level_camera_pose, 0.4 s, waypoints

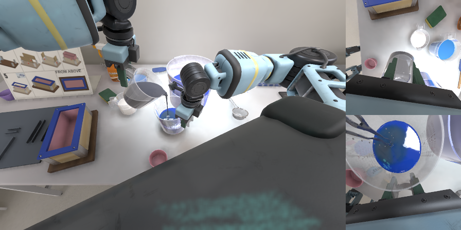R 55 414 295, -2 100 5, 55 -3 83, 35. L -155 249 349, -16 99 2, 12 -1 99, 33. Base. Head -26 52. Camera 502, 0 78 62, 100 0 0
R514603324498600505555497583035 L461562337484599502512499599033 B500500500 E500500

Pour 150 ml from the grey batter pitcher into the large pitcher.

R514603324498600505555496584025 L460563337496600501511500599000
